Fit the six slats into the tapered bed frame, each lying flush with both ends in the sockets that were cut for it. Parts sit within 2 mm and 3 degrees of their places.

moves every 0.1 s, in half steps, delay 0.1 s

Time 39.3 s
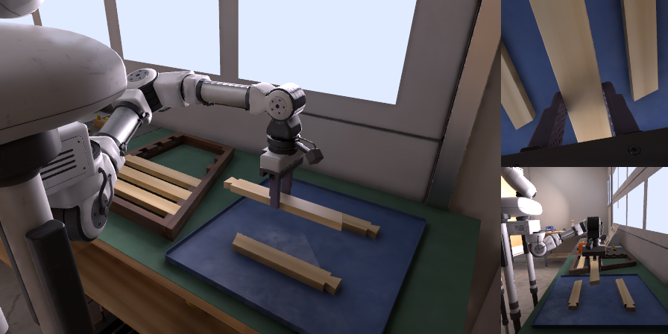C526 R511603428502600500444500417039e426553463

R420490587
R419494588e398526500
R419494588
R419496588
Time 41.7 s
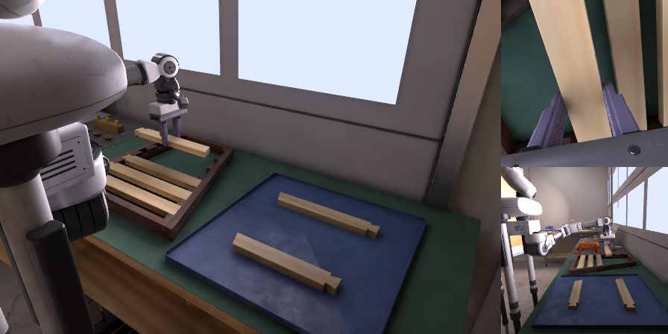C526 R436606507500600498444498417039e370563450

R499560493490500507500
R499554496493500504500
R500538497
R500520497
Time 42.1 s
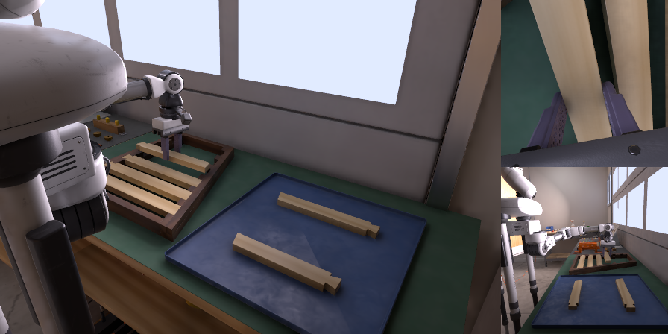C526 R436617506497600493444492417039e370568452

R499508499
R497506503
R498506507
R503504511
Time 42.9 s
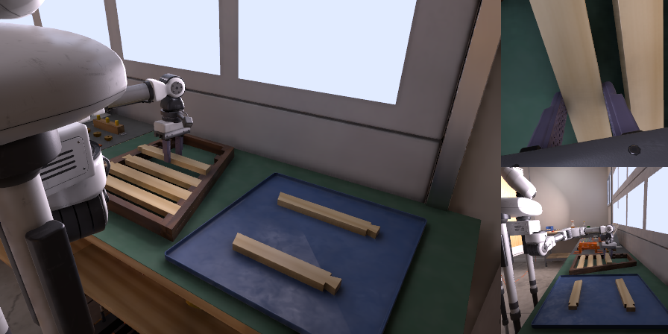C526 R436619508497600494445494417039e371569453

R501512499513500490500
R501514499509500495500
R501512499504500499519
R501510499500500500500
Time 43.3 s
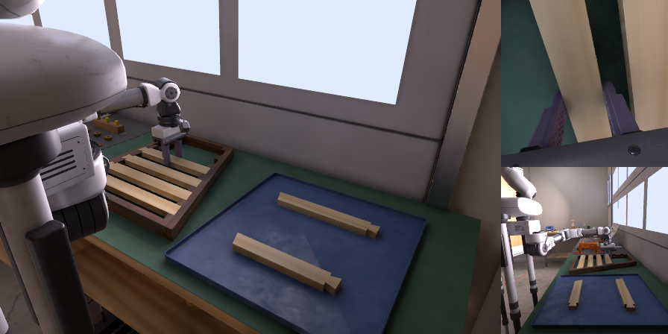C526 R436622508501600501444501417039e367571450

hold
R501502499
hold
hold
hold
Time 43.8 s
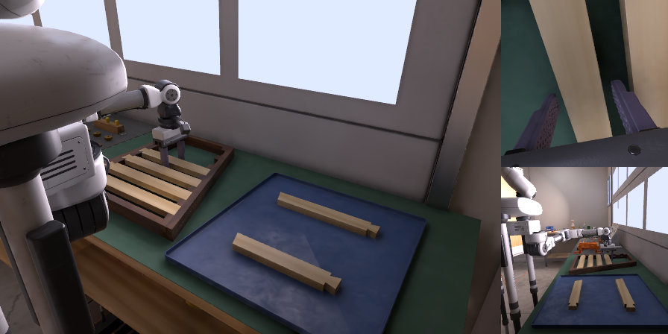C526 R436623508501600500444501417058e367572450

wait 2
R500478500
R504452499
R526438484
R553436469
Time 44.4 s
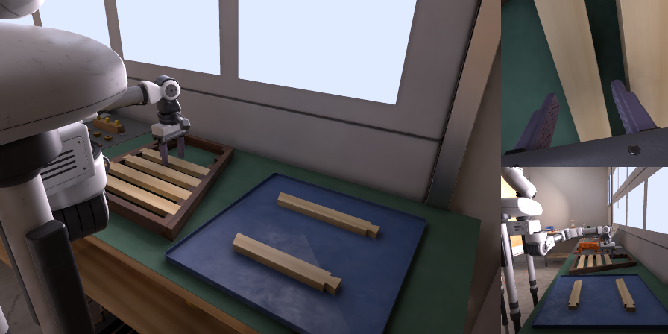C526 R437616508501600500444501417058e369567451

R579450452
R598468443
R606482438
R608488436
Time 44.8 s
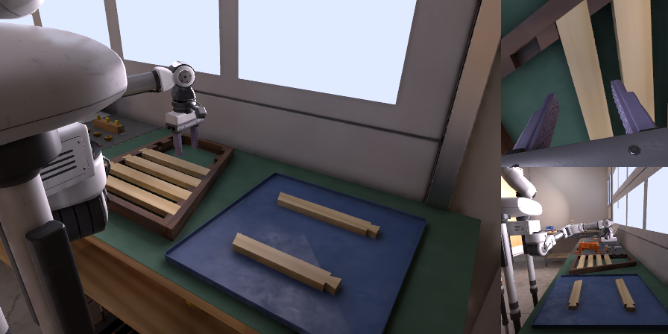C526 R455607497501600500444501417058e378561455

R606492435
R606494435
R608498436
R608500436
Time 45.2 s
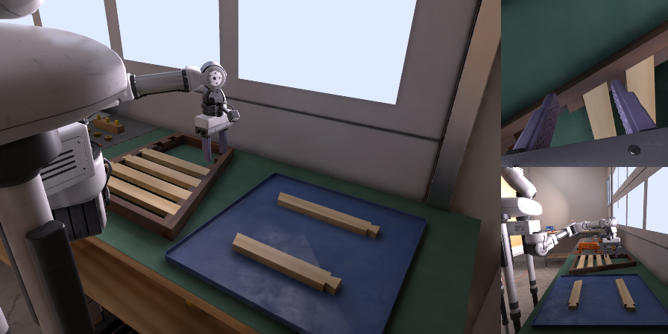C526 R478605483501600500444501417058e394558461

R606500435
R606502435
R608504436
R608506436
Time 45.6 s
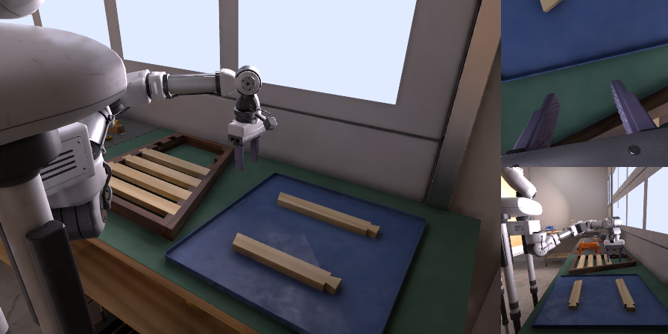C526 R502606469501600500444501417058e415556464

R608508436
R606512435
R606518435
R603526438
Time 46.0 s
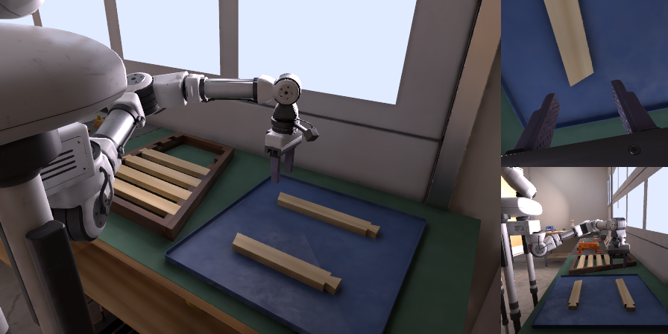C526 R525607455501600500444500417058e438556462

R591534444
R575538454
R550538469
R532532481
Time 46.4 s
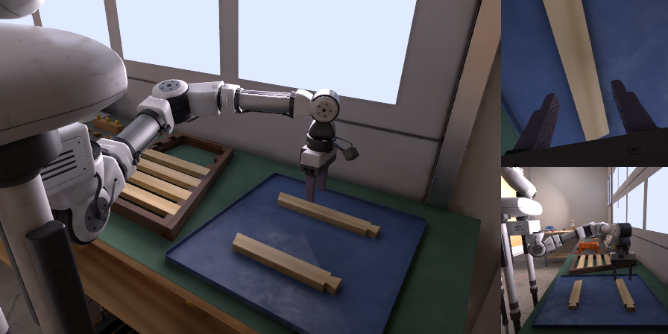C526 R544615444501600499444500417058e455560458

R514520492
hold
hold
hold
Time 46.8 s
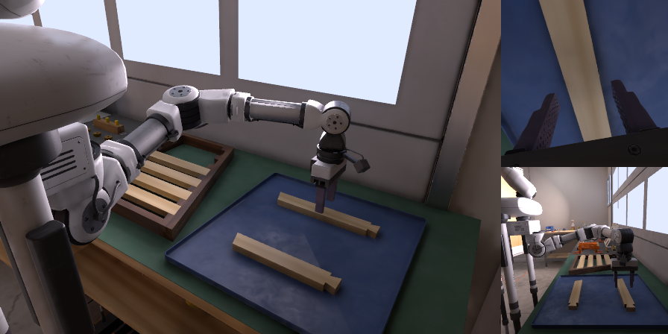C526 R546618443502600499444501417058e457562458

hold
R500520500
R500538500
R500538500
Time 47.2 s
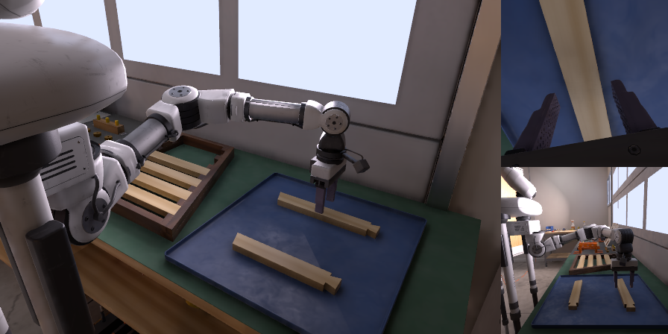C526 R546621443502600500444501417058e457563458

R500524500
R500512500
hold
hold
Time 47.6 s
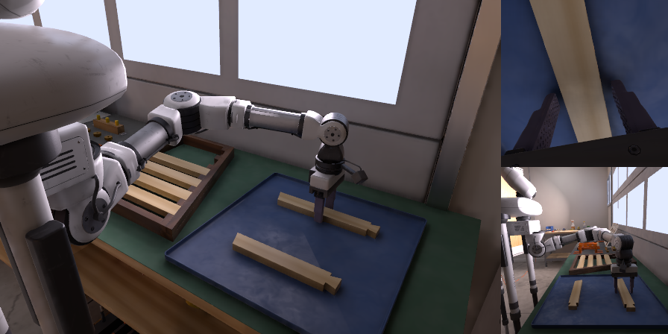C526 R546626443502600499444501417058e457565459

R500498500501500501469
R500500500
hold
hold
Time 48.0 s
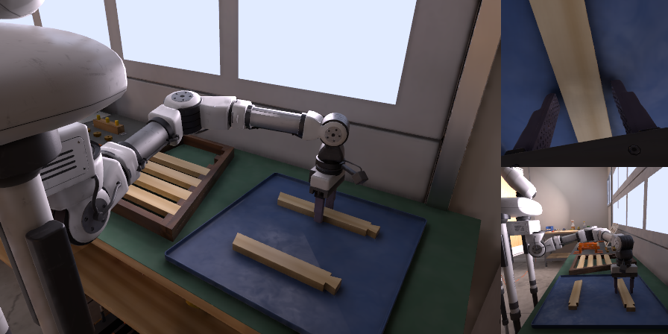C526 R546626443501600500444501417056e458565458

hold
hold
hold
hold
R500478500
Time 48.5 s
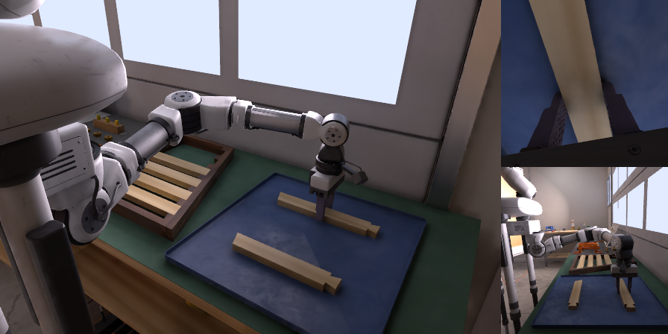C526 R546626443501600500444501417039e458565458

R497454503500498500500
R486432511500488500500
R470426520500476500500
R454438533500458500500
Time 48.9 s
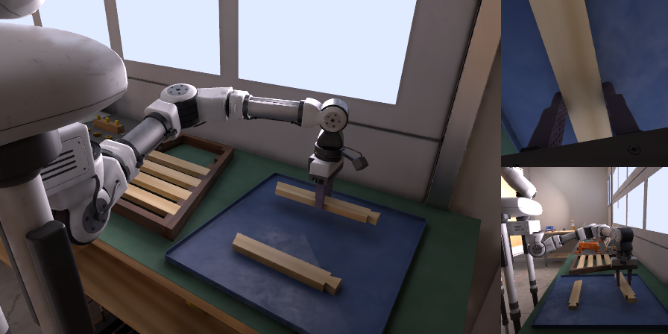C526 R543613445501600500452501412039e454558458

R438456542500442500500
R429470548500434500500
R427478550500432500500
R425486549499432501500e425494514
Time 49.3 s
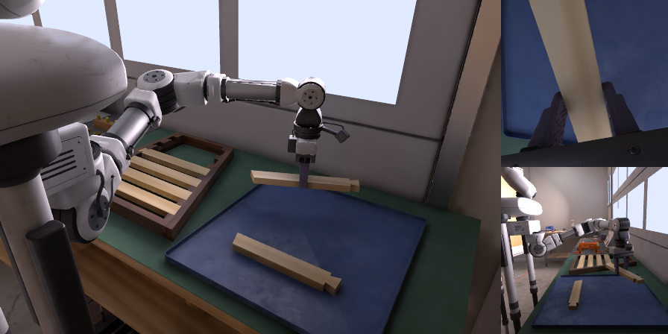C526 R529606455502600501497501400039e439552461

R427492550499434501500e429510515
R428494552500434500500e429504510
R427496553501434501500
R427496553501434501500
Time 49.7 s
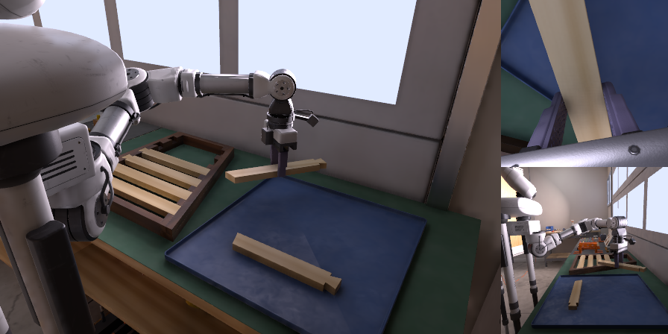C526 R513605466501600501545500411039e423552463

R428498555500434500500e434502500
R429498556500432500500e436518503
R429500556499432501500e441512498
R429500556499434501500
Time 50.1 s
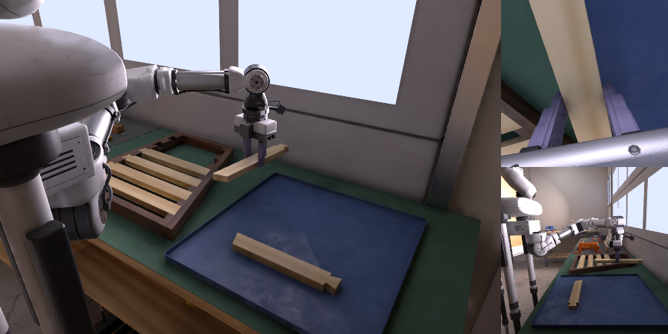C526 R497605478501600500583500444039e409553463

R431500558500434500500
R432502559501434501500
R432502559501434501500
R433502558500434500500
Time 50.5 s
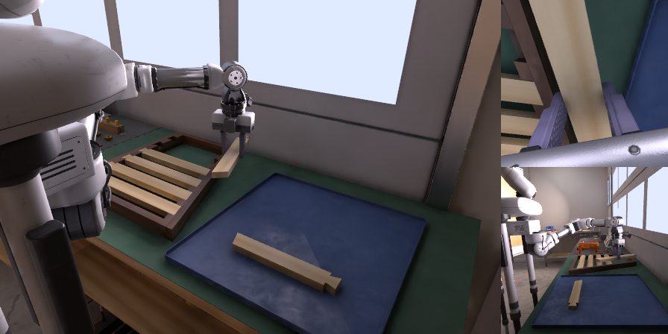C526 R482605490500600500600500490039e398551460

R432504559500434500500
R433504561500434500500e465512492
R433502561501434501500e466524496
R433504561501434501500e470518495
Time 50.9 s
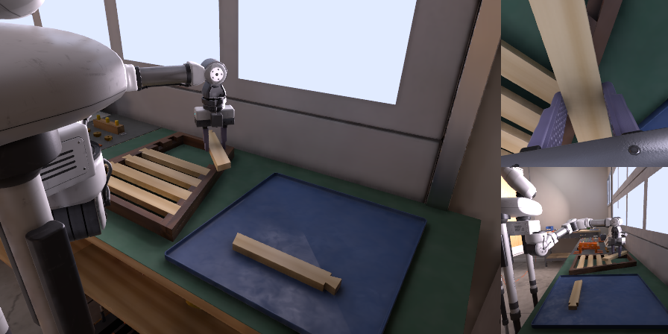C526 R467606503501600500592499539039e390553458

R435504559501434501500
R442504555501440499500
R449504548501450499500
R461504537500462500500
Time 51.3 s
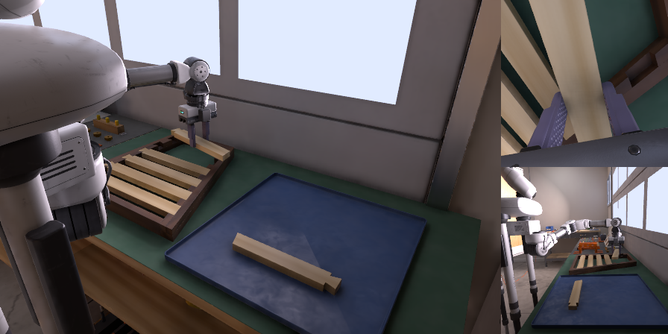C526 R454607515501600501566499575039e386554456

R474502525501472501500
R488500511501486501500
hold
R500498500
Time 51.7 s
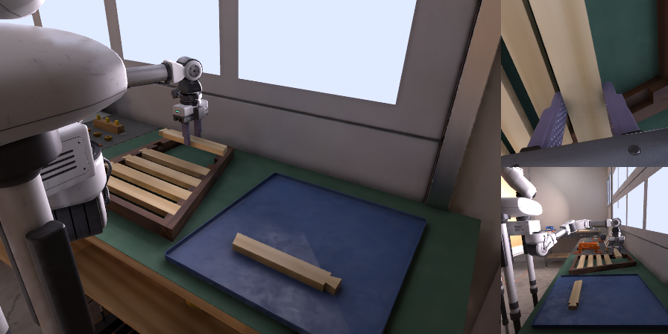C526 R451607518500600501556499583039e385554456

hold
R499500501
R484504507496500501500
R467510515491500505500
R461528517490500507500
R466544516490500507500
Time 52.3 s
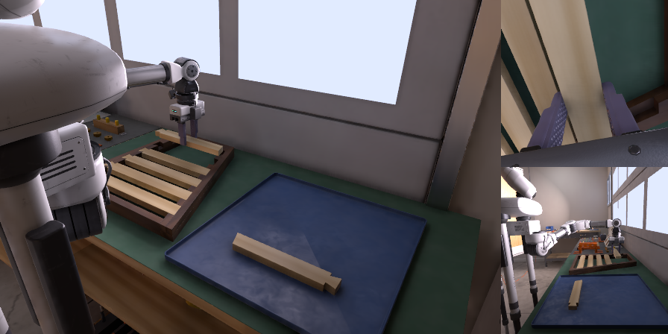C526 R445610521498600496556504583039e386556457

R479546509494500506500
R491536503497500503500
R500520500
R500510500
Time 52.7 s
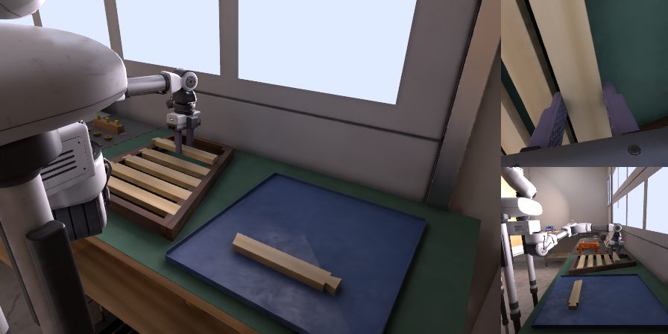C526 R442618522495600493556508582039e386560459

R500504503
R498504507
R503504511
R507504513
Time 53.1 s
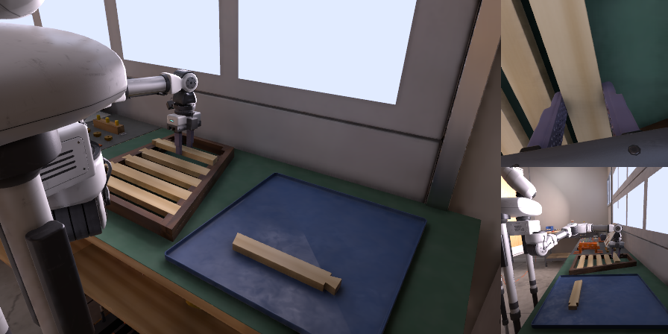C526 R443618523495600493556509583039e388560459

R505506509504500499500
R501508504507500496500
R500510500510500493500
R501512499512500492500
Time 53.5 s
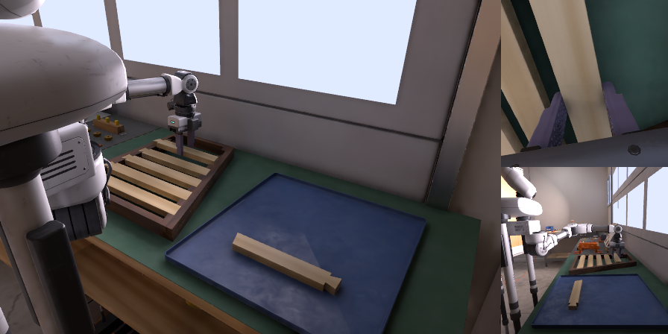C526 R443620524498600497556503583039e386561458

R501514499507500493500
R501512499503500497519
R500508500
R500506500
